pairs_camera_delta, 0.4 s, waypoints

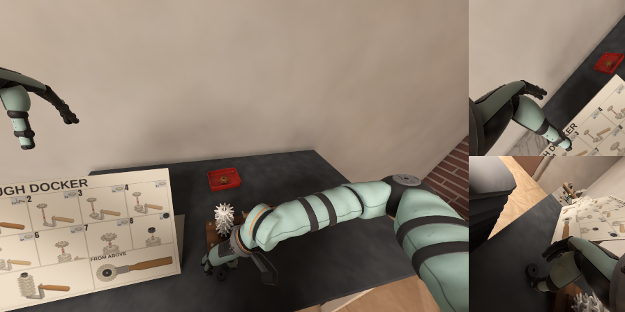R -35 300 415, -3 82 57, -100 1 -6, 43, tips 13 12 105, 20 68 105, 6 67 105. L -331 -48 284, -3 82 58, 14 57 -81, 81, tips 13 10 103, 18 -89 104, 3 -90 105. Base. Camera 530, 3 -82 -58

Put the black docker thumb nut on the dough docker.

R: position x=-1 y=+26 z=+14 rotation rx=+0.5 ry=-0.3 rz=+0.4 grip=+1 thumb thumb_x=+0 thumb_y=+0 thumb_z=+0 index index_x=+0 index_y=+1 index_z=+0 middle middle_x=+0 middle_y=+0 middle_z=+0 | L: position x=+0 y=+0 z=+0 | base forward=+0 left=+0 turn_left=+0.0
